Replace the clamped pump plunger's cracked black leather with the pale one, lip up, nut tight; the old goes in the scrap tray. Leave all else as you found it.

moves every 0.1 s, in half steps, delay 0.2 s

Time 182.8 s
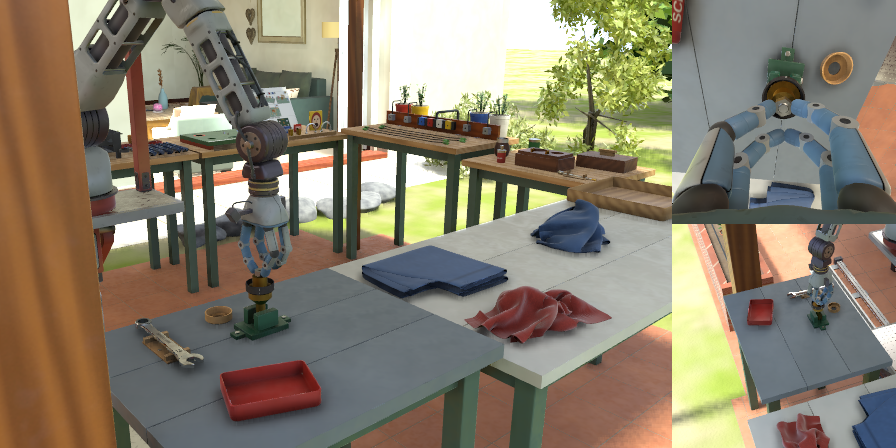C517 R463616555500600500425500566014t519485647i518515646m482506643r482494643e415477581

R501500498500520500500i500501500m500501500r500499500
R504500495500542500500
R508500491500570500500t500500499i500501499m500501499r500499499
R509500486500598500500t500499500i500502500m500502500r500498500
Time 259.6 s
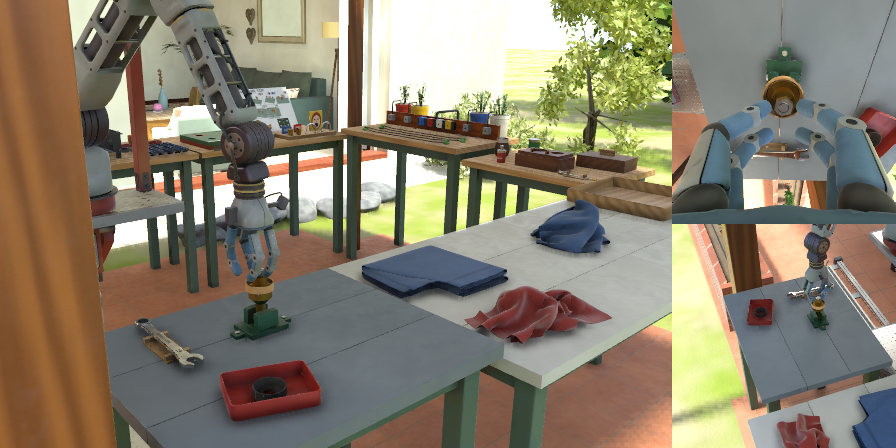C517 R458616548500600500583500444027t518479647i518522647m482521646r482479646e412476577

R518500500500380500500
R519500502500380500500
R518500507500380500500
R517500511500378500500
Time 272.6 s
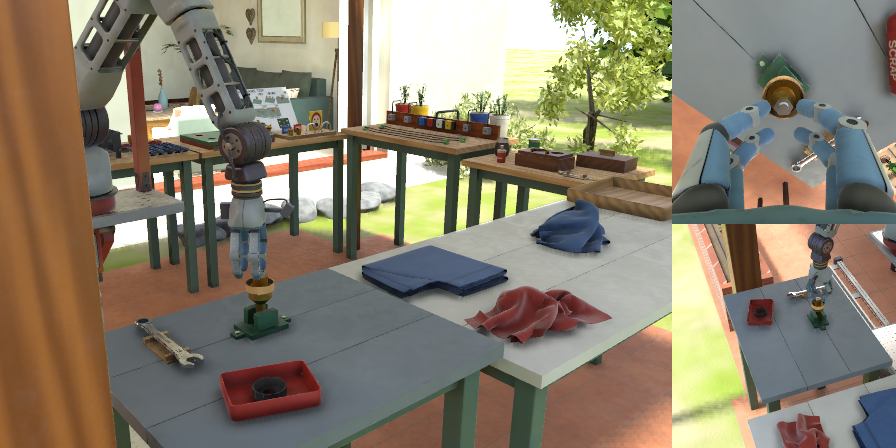C517 R456617551500600500514500401028t519478647i518522647m482520646r482480646e411475578

R514498486500382500500
R515500491500382500500
R516502493500384500500
R518500497500384500500
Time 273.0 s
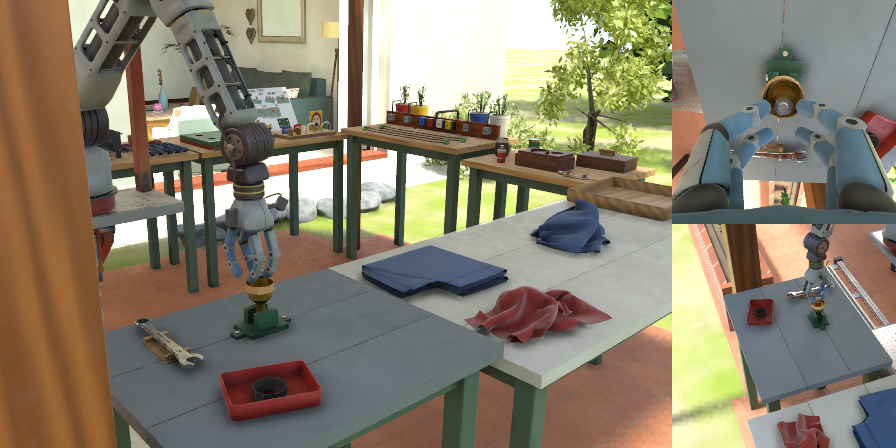C517 R458616548500600500584500446028t519478647i518522647m482521646r482479646e412476576

R520500501498382499500
R519500505498382499500
R516500508500384500500
R514498511500384500500
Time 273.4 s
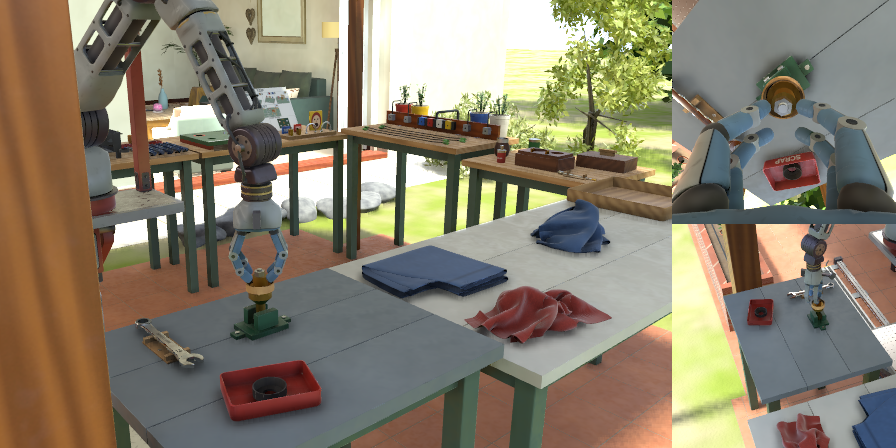C517 R462617547500600500595500530028t519478647i518522647m482521646r482479646e414478577

R510498513500392500500
R505500509500430500500
hold
hold
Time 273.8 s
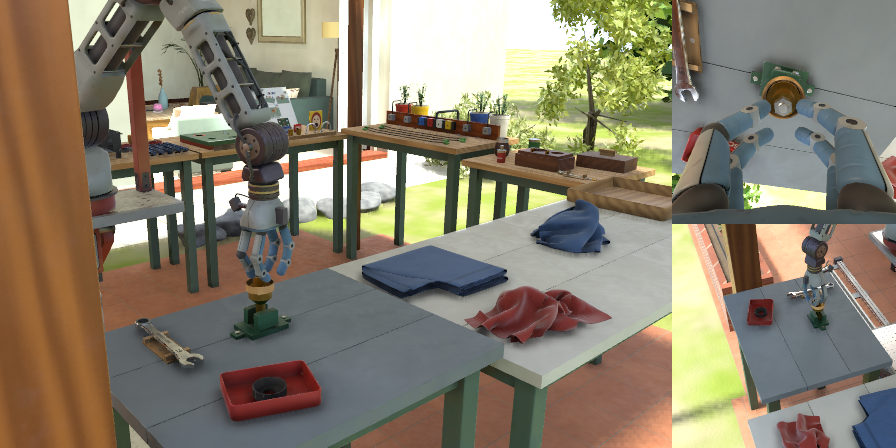C517 R464616550500600501545500589028t519478647i518522647m482521646r482479646e415478578

hold
R498500499498510499500t500504500i500496500m500498501r500503501
R498500496500526500500t500508500i500493500m500494501r500506501
R495500491500564500500t500506500i500495500m500491500r500506500
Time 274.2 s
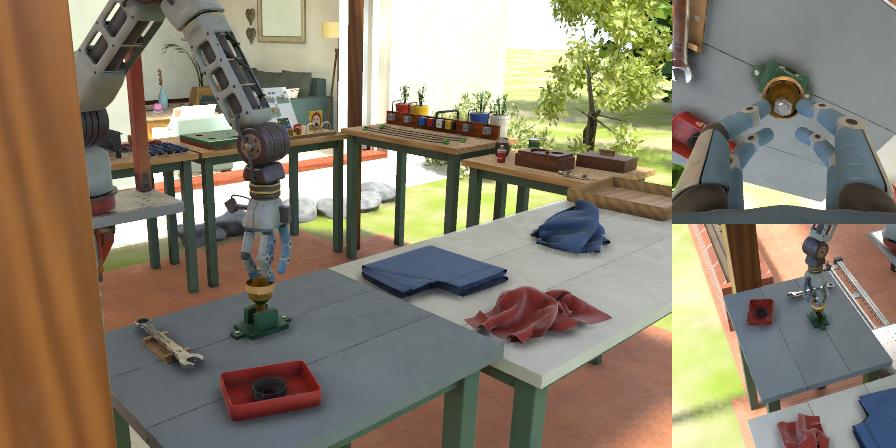C517 R464617550500600501542500591027t519478647i518522647m482521646r482479646e415478578

R490500487500600500500t500506500i500494500m500494500r500506500
R485500490500616500500t500501499i500499499r500503499
R484500492500620500500t500506497i500492497m500495497r500507497
R481500495500620500500t500510496i500486494m500489495r500512495
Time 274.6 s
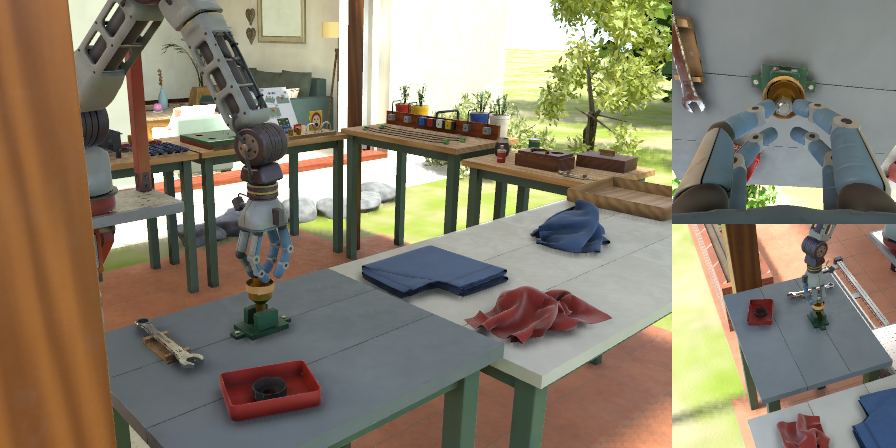C517 R463616548500600500583500556017t519484647i518517647m482514647r482485647e414478577

R480500499500620500500t500513495i500482493m500485493r500515493
R481500505500620500500m500489495r500511495
R482500509501620498500i500482493
R484500513501620498500t500512495
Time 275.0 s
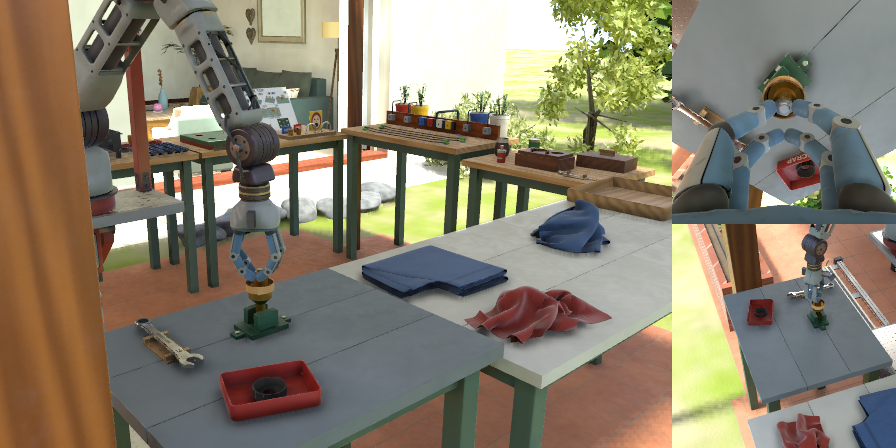C517 R459617547500600500596500471014t519485646i518516646m482506643r482494643e413477577

R487500516500620500500
R492500516500620500500
R495500519501620498500
R499498520501620498500
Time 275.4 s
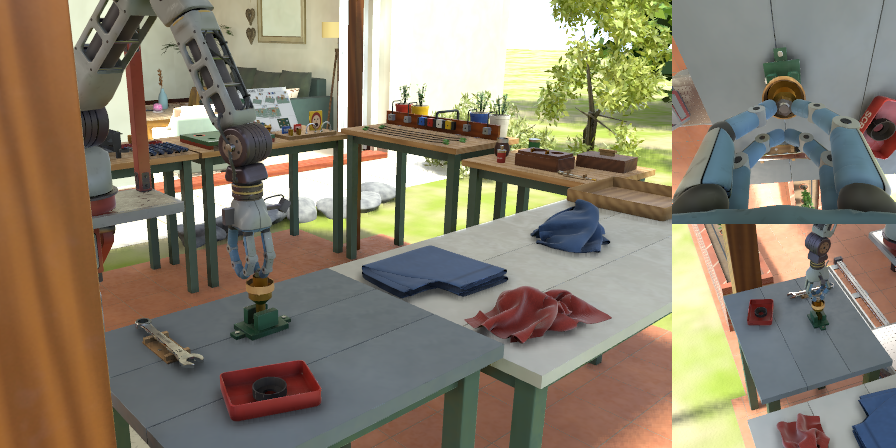C517 R456617550500600500538500407014t519486646i518516646m482506643r482494643e412475578

R503498518502620501500
R507500516502620501500
R510500513500612500500
R506500508500572500500
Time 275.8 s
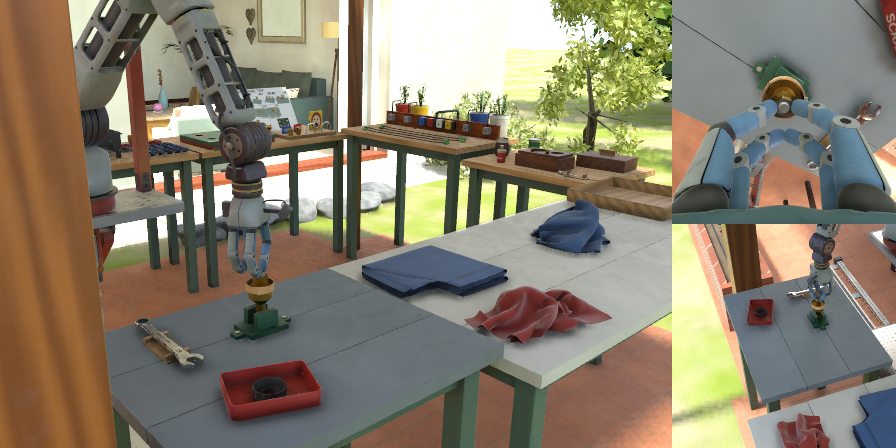C517 R456617554500600500452500412014t519485646i518515646m482506643r482494643e412475580

hold
hold
hold
Rt500506498i500491497m500496499r500504499
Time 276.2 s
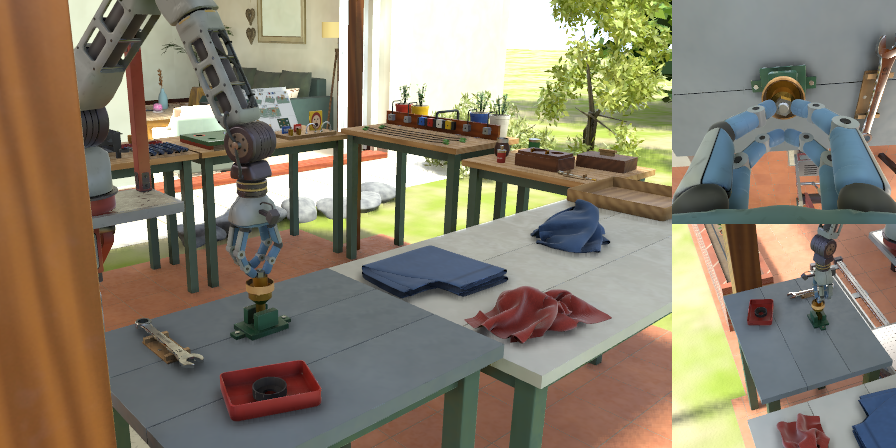C517 R457617555500600500420500440014t519485647i518515646m482506643r482494643e413475581

Rt500499500i500499500m500499500r500501500
Ri500501500m500501500r500499500
hold
Rt500500499i500501500m500501500r500499500
Rt500499500i500501500m500501500r500499500
Rt500496500i500505500m500505500r500495500
Rt500493500i500506500m500511502r500489502
Rt500495500m500512502r500488502
Rt500499500i500502500m500510502r500490502
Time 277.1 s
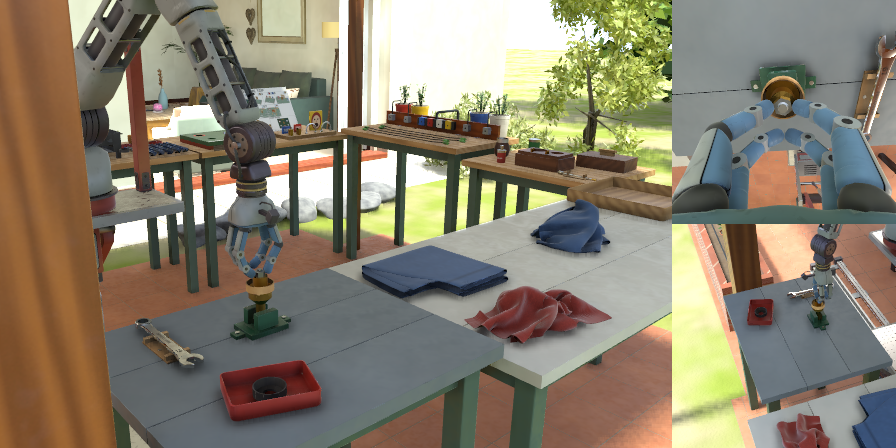C517 R457617555500600500420500440023t519480647i518519647m482510644r482490644e413475581

Rt500501500
Rm500503501r500497501
Rm500502501r500498501
hold
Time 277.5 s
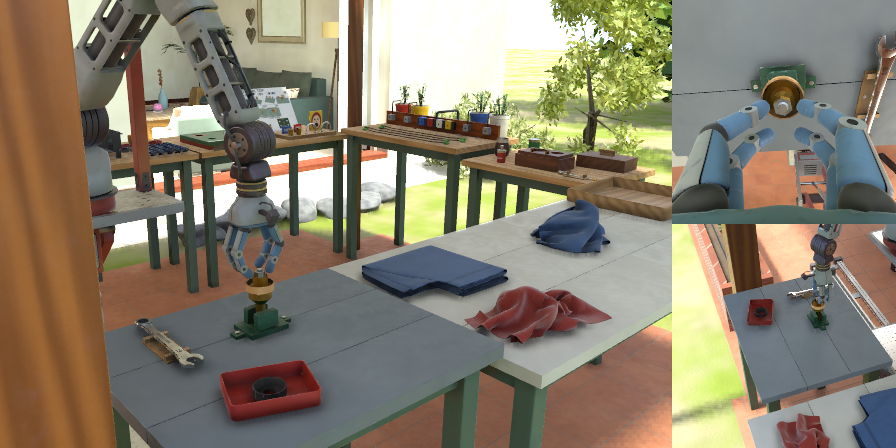C517 R457617555500600500420500440029t519477647i518522647m482521646r482479646e413475581

hold
R502470501
R497442500500494500500
R478446492498460499500
R459472484500424500500
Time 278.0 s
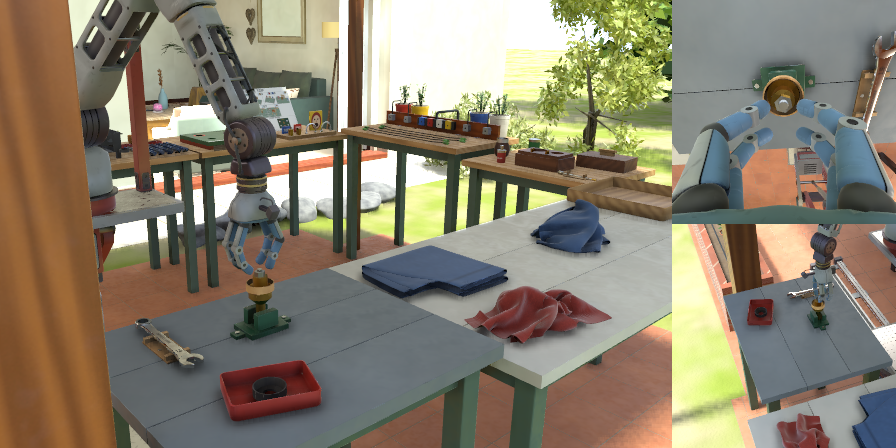C517 R457611556500600500421500438029t519477647i518522647m482522647r482478647e409471583

R447502480500402500500
R445526479500396500500
R447536480499394502500
R450536482499394502500
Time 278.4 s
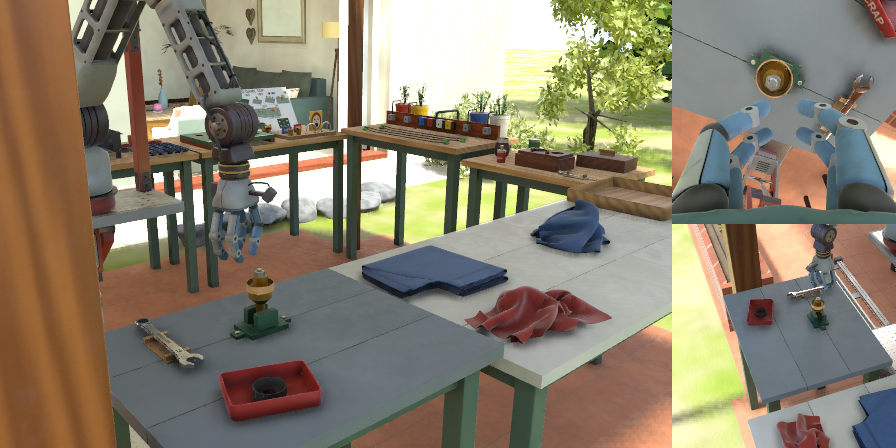C517 R447610552500600500475500403029t519477647i518522647m482522647r482478647e403468581

R453534482499394502500
R453534482500394500500
R453532482500394500500
R453532482499394502500
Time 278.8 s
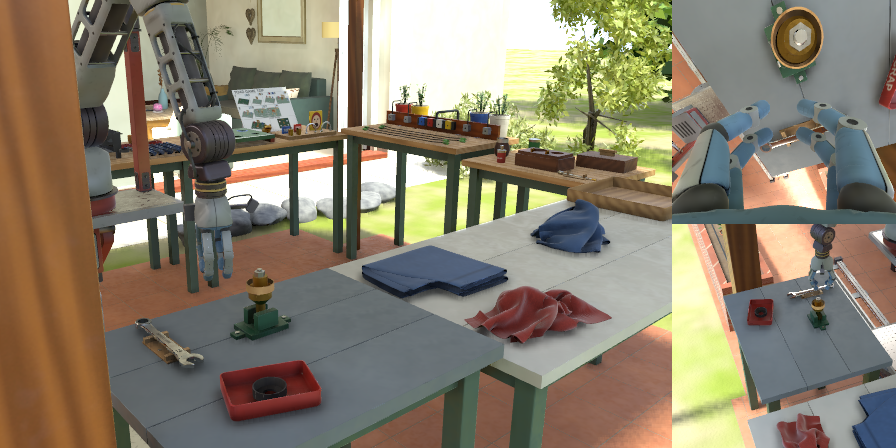C517 R437617548500600500551500414029t519477647i518522647m482522647r482478647e402470575

R453532482499394502500
R451534484499394502500
R448536481500394500500
R447536480500394500500
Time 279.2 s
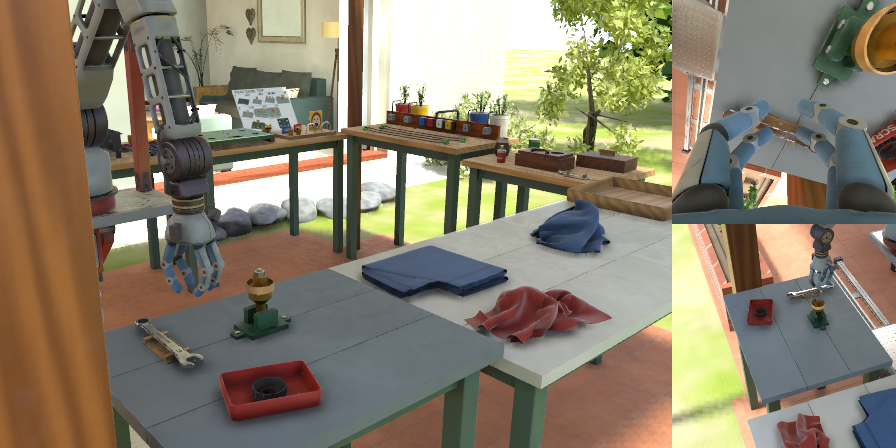C517 R426624544500600500597500475029t519477647i518522647m482522647r482478647e401473568

R445538479499398502500
R445538481499408502500
R456532485499430502500
R469522488500456500500
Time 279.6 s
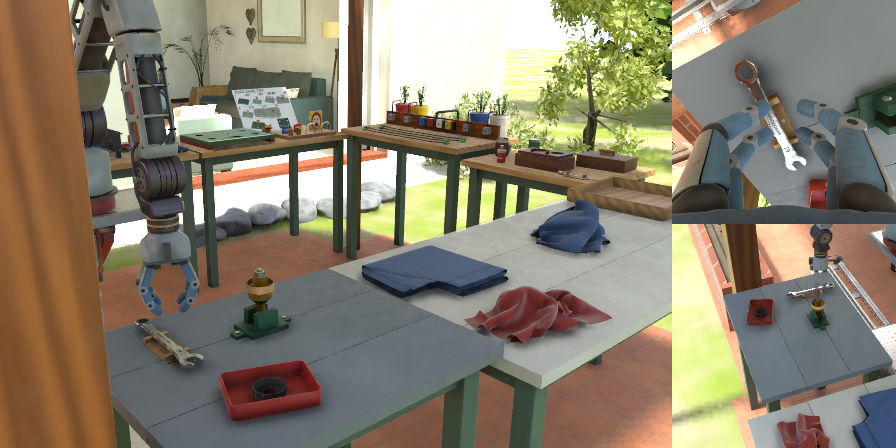C517 R414632540500600500588500547029t519477647i518522647m482522647r482478647e399478558

R484510495500478500500
hold
hold
hold
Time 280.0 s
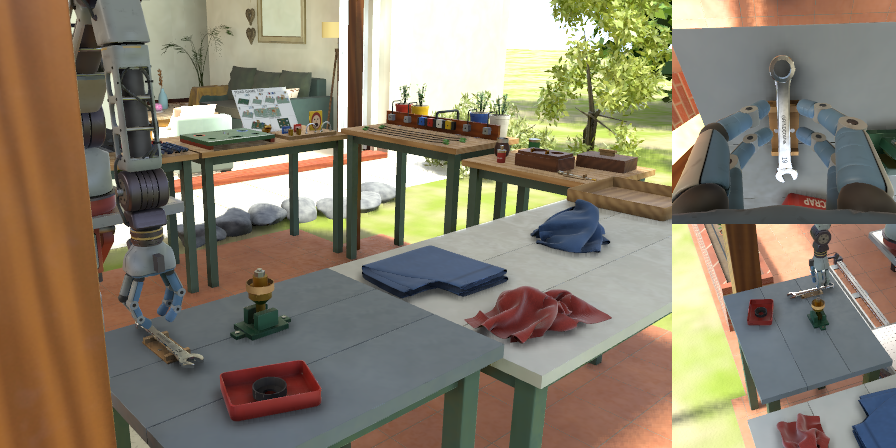C517 R410635538500600500577500564029t519477647i518522647m482522647r482478647e398480555

R501516498
R500532497
R500538497
R500532500
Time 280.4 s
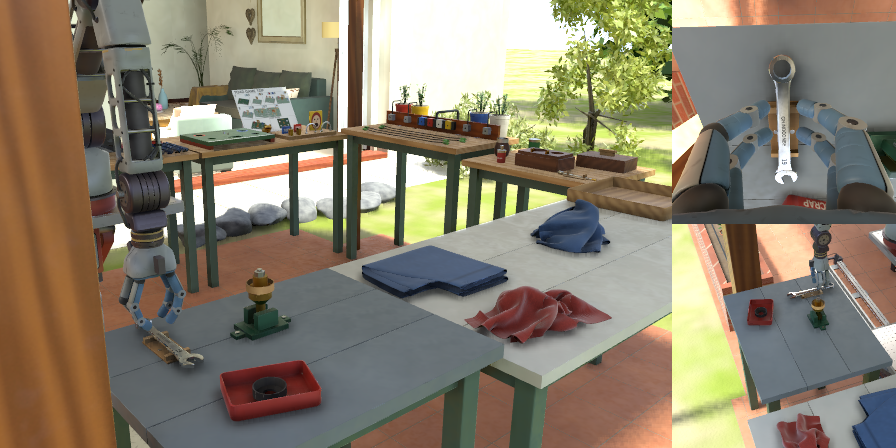C517 R410639538500600500577500564029t519477647i518522647m482522647r482478647e399483553

R501522498
R500512500
R500506500
hold
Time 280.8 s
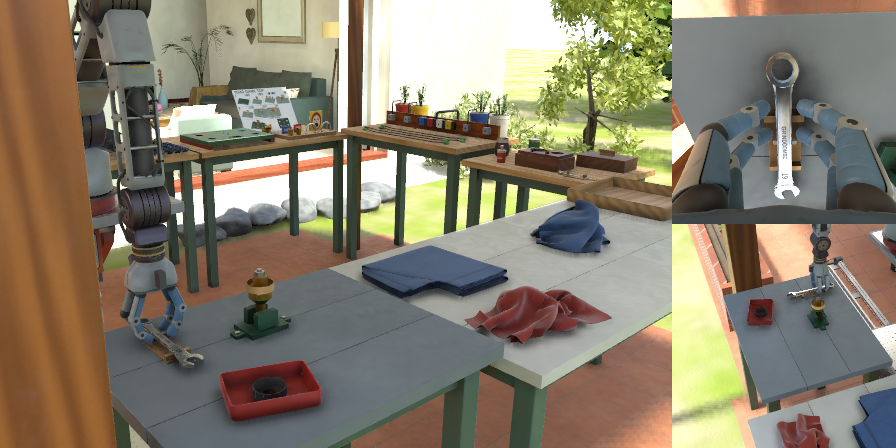C517 R410644538500600500577500564029t519477647i518522647m482522647r482478647e401488550

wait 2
Rt500504500i500496500m500496500r500504500
R499498502t500506500i500494500m500495500r500505500
Rm500495500r500505500
Rt500506500i500494500m500495500r500505500
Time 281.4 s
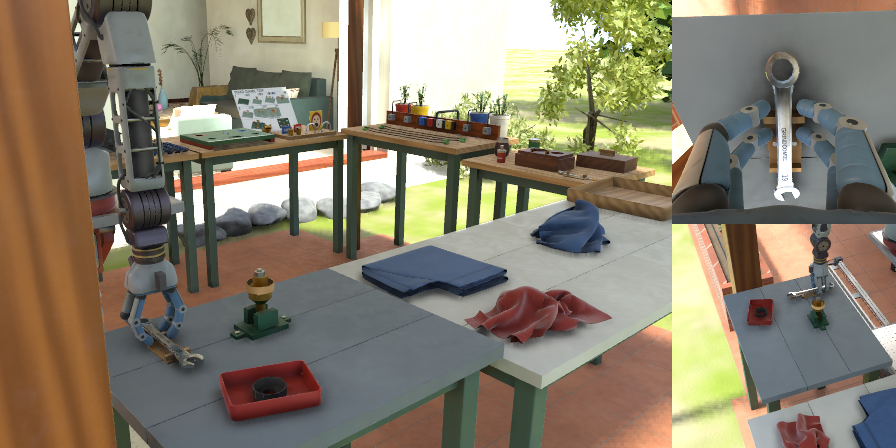C517 R410644538500600500577500564025t519479647i518521647m482521647r482479647e401488550

Rt500505500i500494500m500495500r500505500
Rt500503500i500497500m500495500r500505500
Rt500505498i500492497m500493498r500507498
Rt500513494i500481491m500482492r500518492
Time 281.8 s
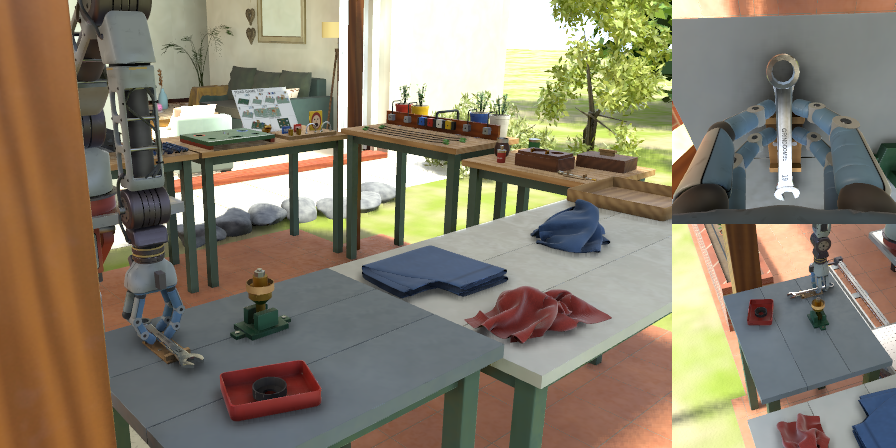C517 R410644538500600500577500564016t519485647i518516648m482516647r482484647e401487550

Rt500520490i500470484m500471485r500528485
Rt500522489i500469483m500470483r500530483
Rt500521489
Rm500471484r500529484
hold
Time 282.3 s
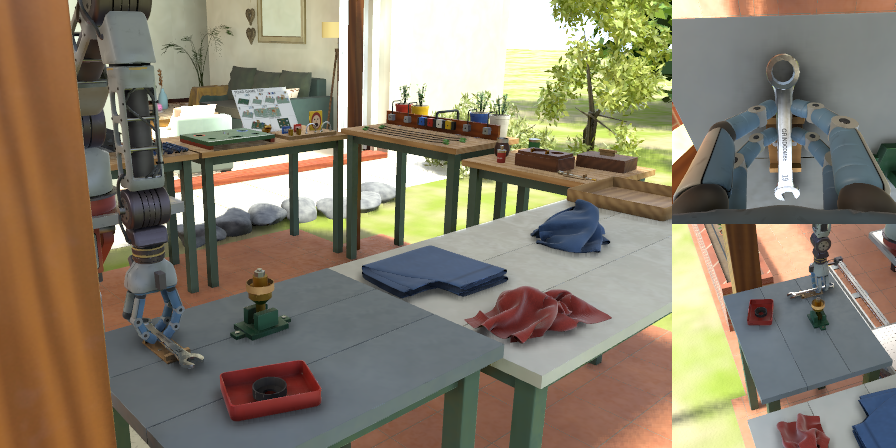C517 R410644538500600500577500564012t519486646i518515646m482515646r482486646e401488550

Rr500529485
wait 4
R500468500500488500500
R500438500500474500500
R499426504500456500500
R499428507500440500500
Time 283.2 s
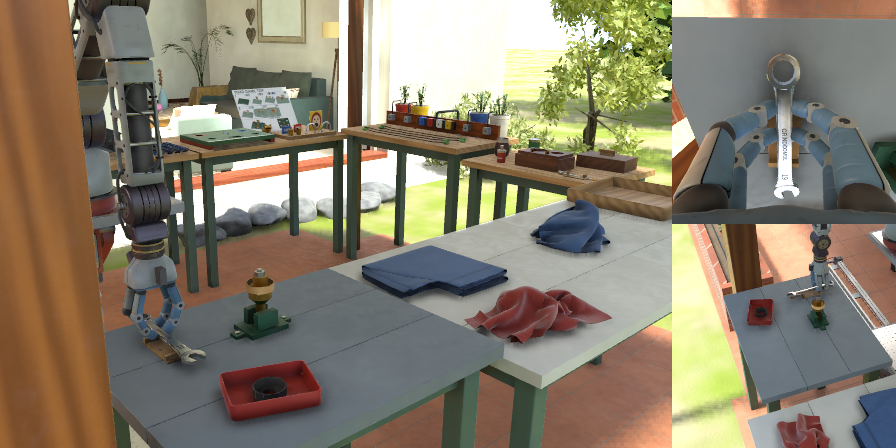C517 R410637538500600500571500571012t519486646i518515646m482515646r482486646e399482553

R497430513500432500500
R499436517500432500500
R508446525500434500500
R520454529498438499500
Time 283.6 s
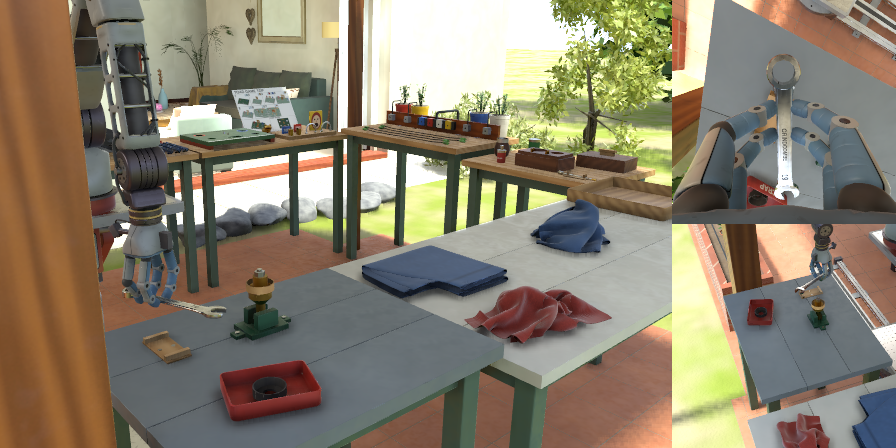C517 R410623541500600500531500595012t519486646i518515646m482515646r482486646e392470564

R531472525498452499500
R530490517500470500500
R519500508500486500500
hold
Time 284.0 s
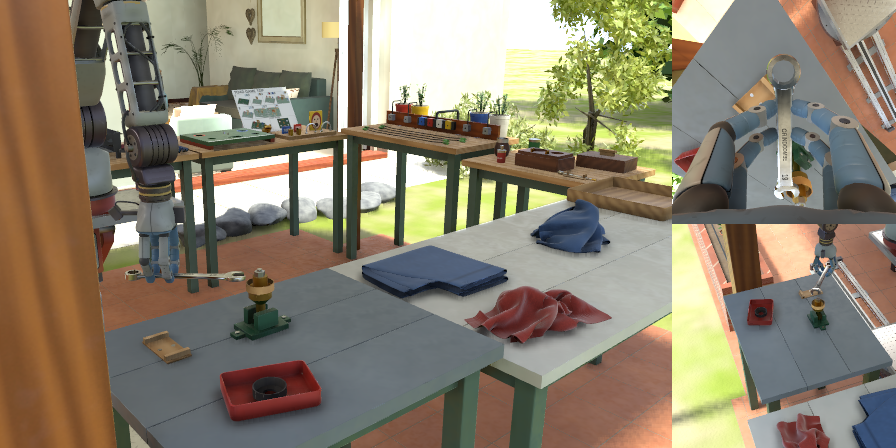C517 R415617546500600500495500600012t519486646i518515646m482515646r482486646e392466571

hold
hold
R503500500
R507500504
R511498506
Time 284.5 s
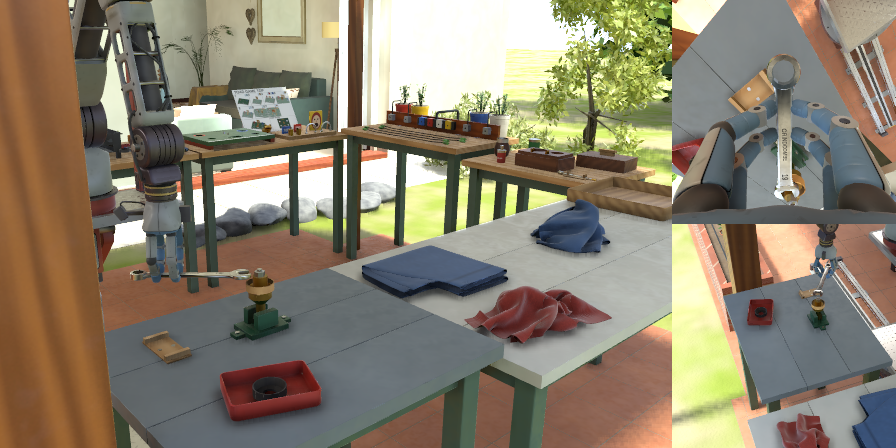C517 R416617546500600500493500600012t519486646i518515646m482515646r482486646e392466572

R511498506501498498500
R510498503
R510500503
R512500504500500500500
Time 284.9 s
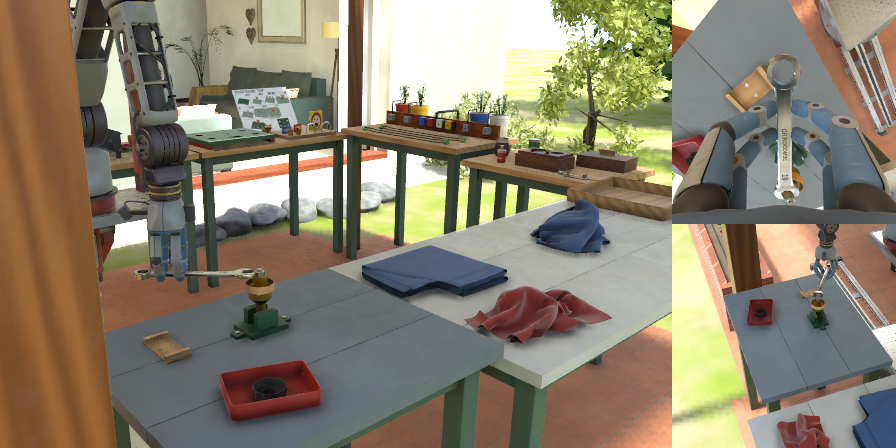C517 R418617547500600500493500600012t519486646i518515646m482515646r482486646e393466572

R512500504
R512498504
R510498503
R510498503
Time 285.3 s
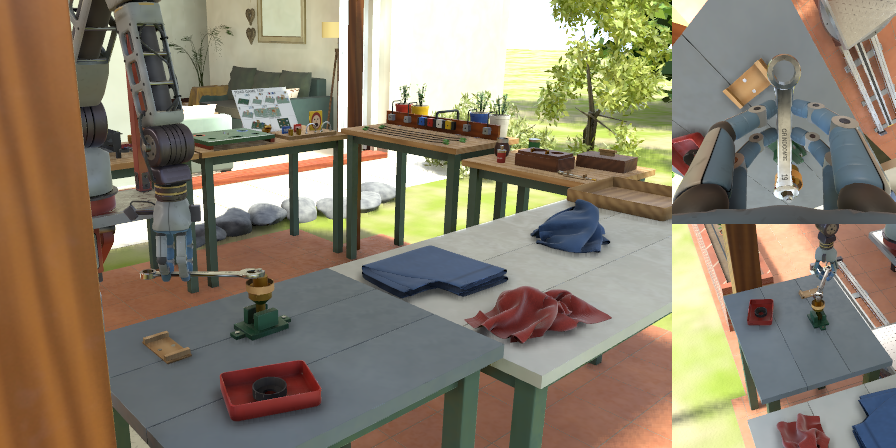C517 R421617548500600500493500600012t519487646i518515646m482515646r482485646e395467573

R510498503
R512498504
R510500503
hold
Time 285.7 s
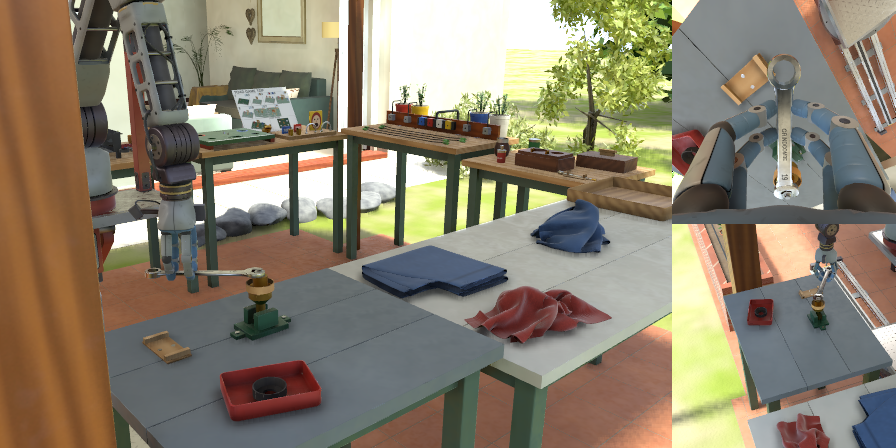C517 R423617549500600500493500600012t519487646i518515646m482515646r482485646e396467574

hold
hold
R501498527500520500500t500523488i500465480m500466480r500533480
R503498554500542500500t500526486i500462476m500463477r500537477
R508498566501550498500t500527485i500461475m500462476r500538476
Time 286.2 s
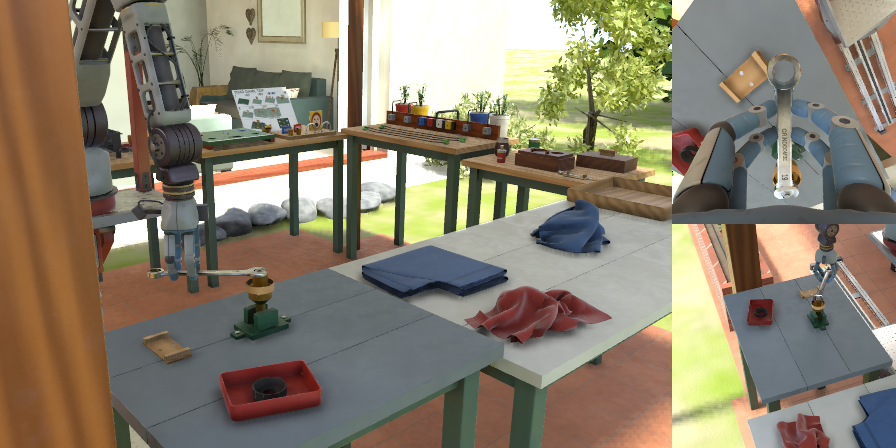C517 R424617549500600500494500600012t519486646i518515646m482515646r482486646e397467575

R512500564501552498500
R519500565500552500500
R526500563500552500500
R532498559501550498500
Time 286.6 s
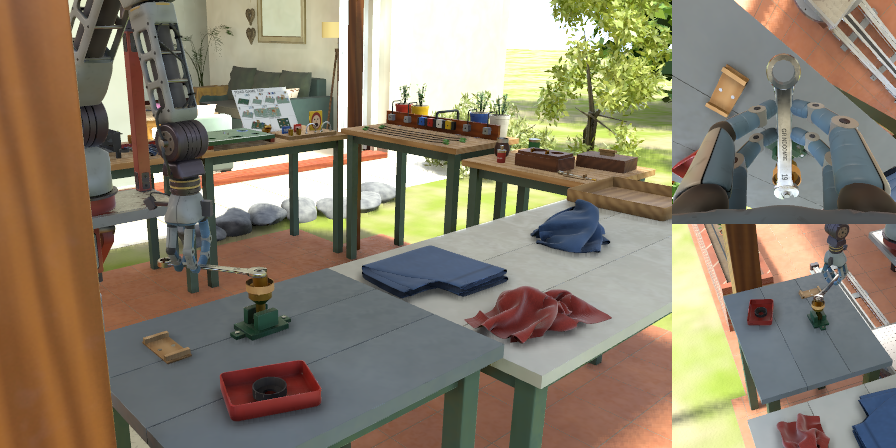C517 R425617563500600500531500595012t519487646i518514646m482514646r482486646e400465583

R537498556501550498500
R542498553501552498500
R546500551501552498500
R553500546501552498500
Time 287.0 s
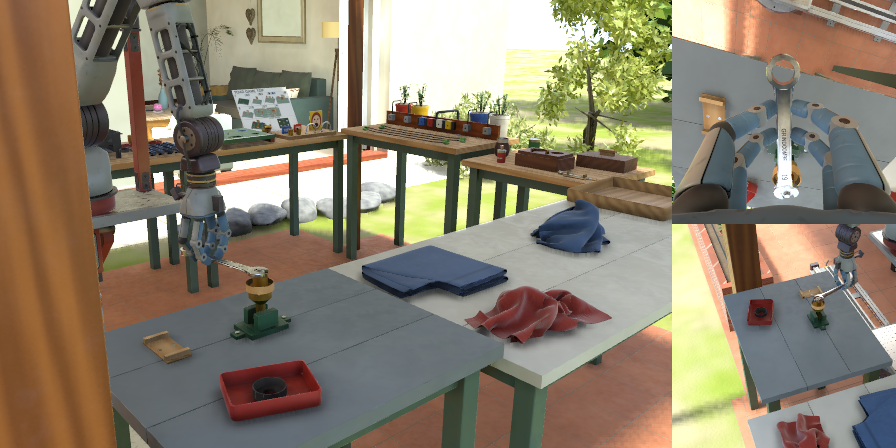C517 R432617575500600500564500577012t519486646i518514646m482514646r482485646e404465590

R557500541501552498500
R561498536500552497500i500463477
R563498531501550498500
R568498524501550498500
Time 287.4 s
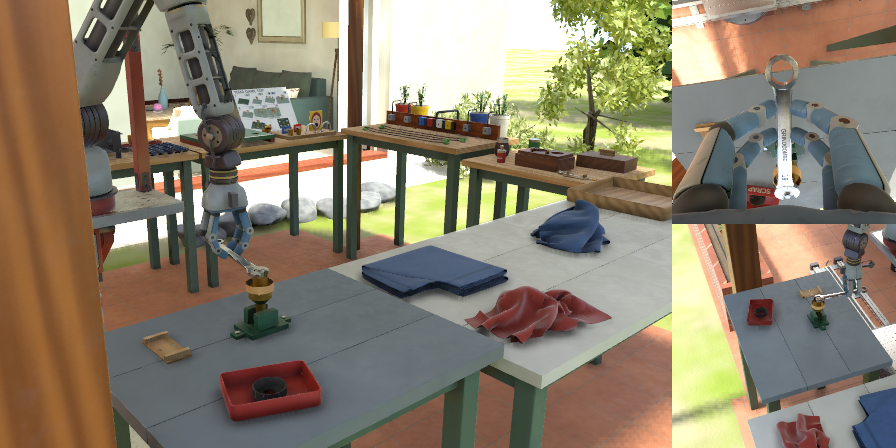C517 R442617584500600500588500547012t519486646i518513646m482514646r482485646e409467596

R570500518501552498500
R574498514500552497500
R576498508500552497500
R578498499500552497500t500529484i500465478m500464477
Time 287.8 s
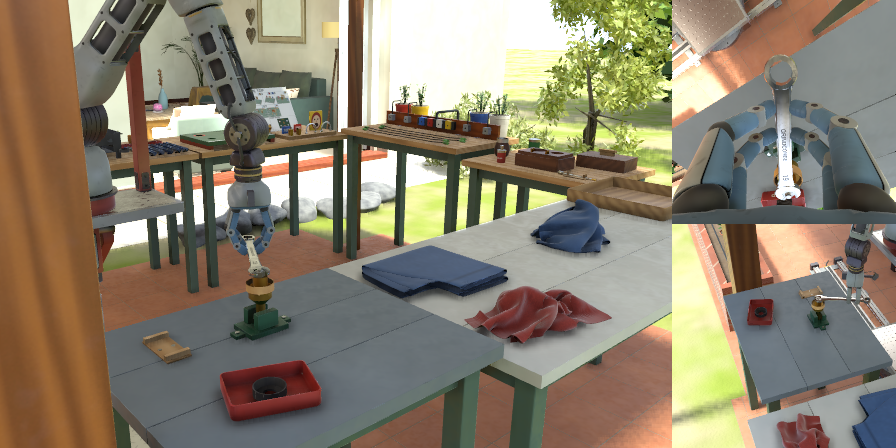C517 R455617588499600500599501511012t519485646i518513646m482513646r482485646e415470599

R575498494500550497500
R553498495500532497500i500464477m500464477
hold
hold
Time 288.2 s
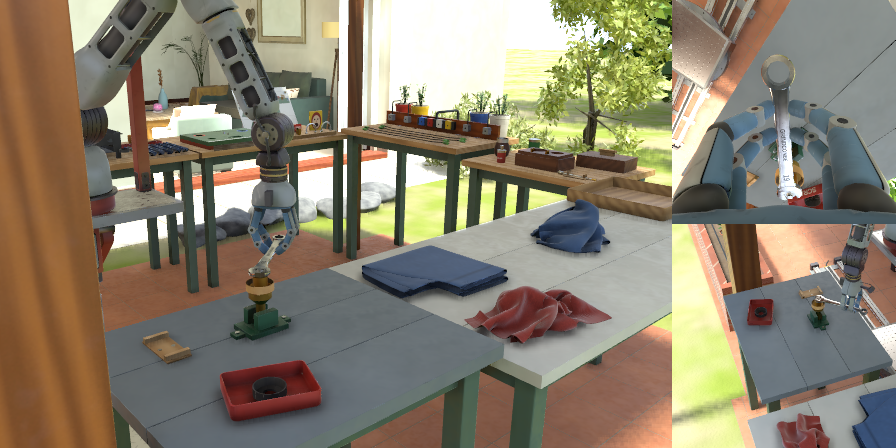C517 R468617588499600500597502476012t518483647i518511645m482513645r482484646e420475599

R516496500
R516496500499502494500
R520496498498506496500
R525496497498508496500
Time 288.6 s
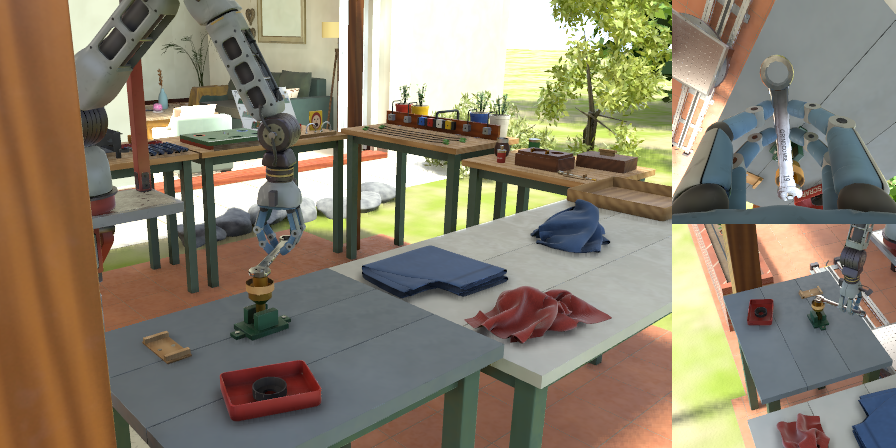C517 R468617588499600501597501474012t518483647i518511645m482513645r482484646e420474599

R528498497498510496500
R528498494500510497500
R528496494501510496500
R528496494499512494500
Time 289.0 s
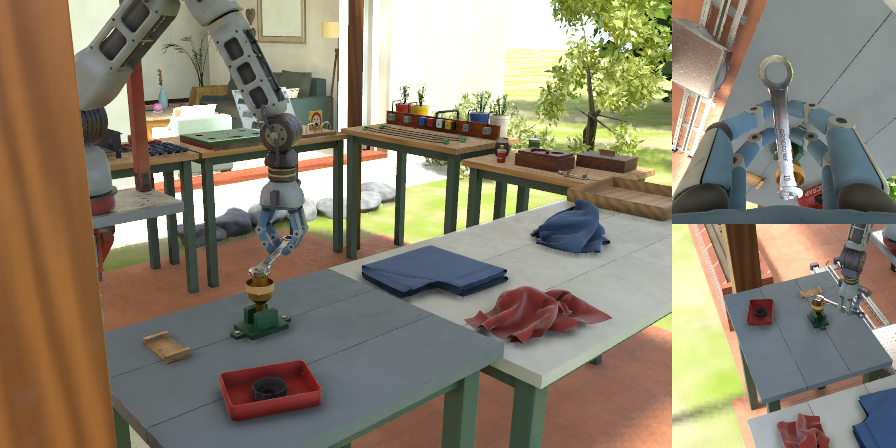C517 R470617587498600500595502469012t518482647i518510645m482512645r482484646e421475599

R528496494498512496500
R528496494498510496500
R528496494498510496500
R529496493498510496500
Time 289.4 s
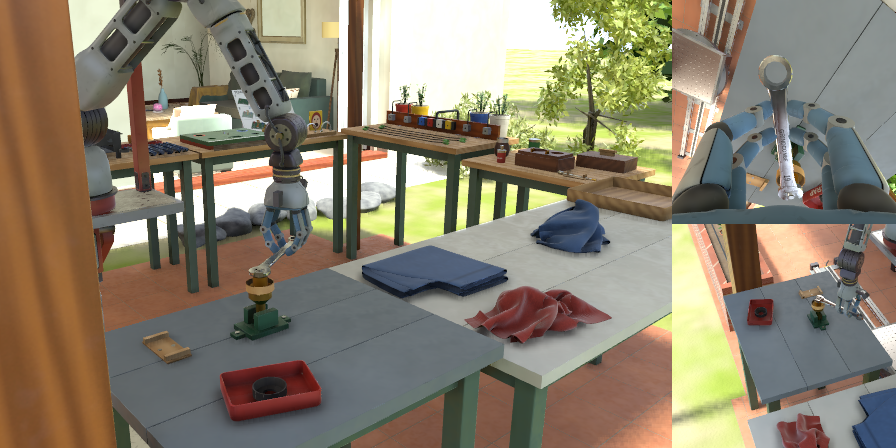C517 R472617586498600501592502462012t518482647i518510645m482512645r482484646e421476599

R529498493498510496500
R528496491499512494500
R528496491499512494500
R529496490498510496500
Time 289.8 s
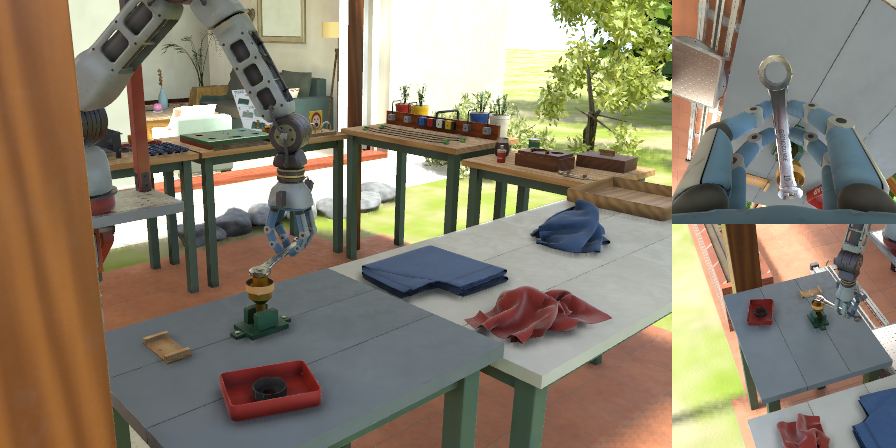C517 R475617585499600501590502456012t518482647i518510645m482512645r482484646e422477598

R529496490498510496500
R499500502500498500500
hold
hold
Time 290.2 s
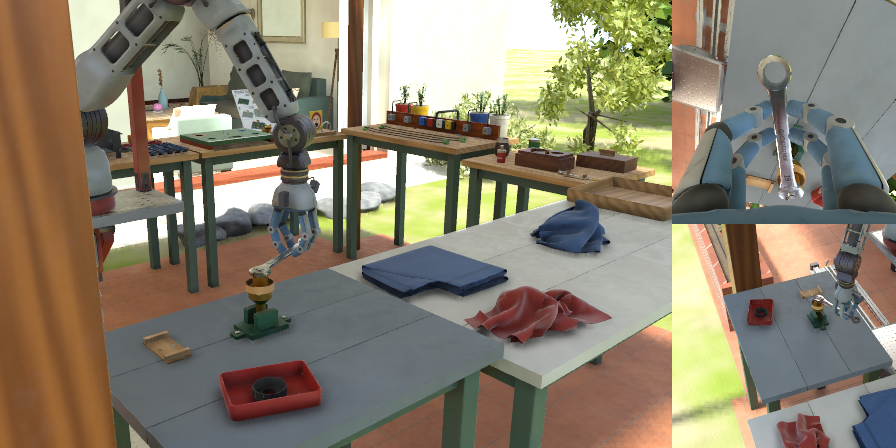C517 R476617585498600501588502453012t518482647i518510645m482512645r482484646e423478598

hold
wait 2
R499498502500498497500t501530485i500467478m500465478r500538477
R496498505500496497500t501528486i500469480m500467480r500536479
R498498512t500527487i500470481m500469482r500534481
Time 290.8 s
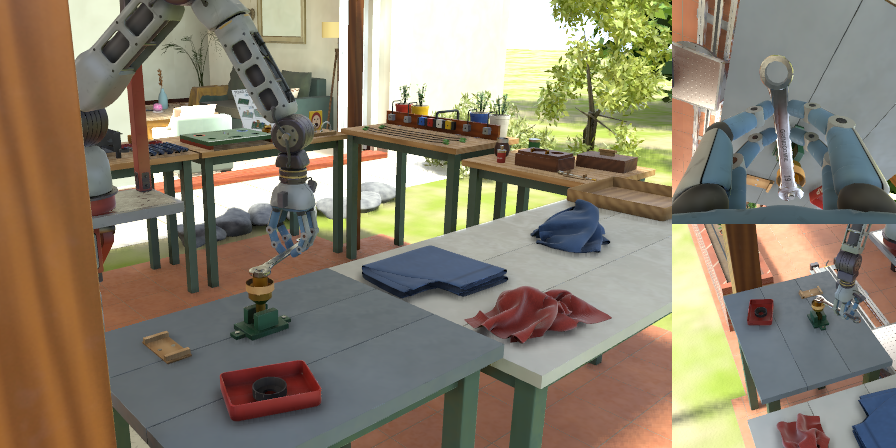C517 R475617585499600501589501455012t518483647i518511645m482513645r482484646e422477598

R504500521t500525488i500470482r500532482
R506498533500500500500i500471483m500470483r500532483
R507492539t501524489m500470484r500531483
R499466523500494500500i500472483m500471484
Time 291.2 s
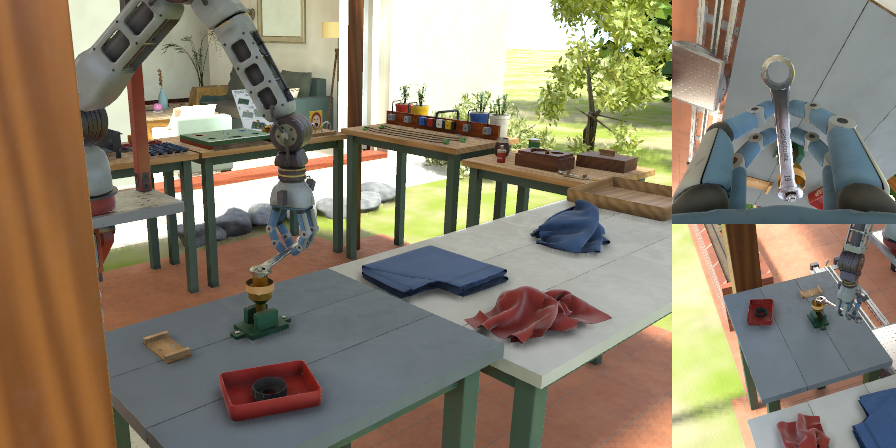C517 R475617589499600501590501456012t518484646i518512646m482514646r482485646e423477601

R488442496500486500500
R460444467500478500500t500522490i500471484r500530484
R436466445499472502500i500471484
R421496433499468502500
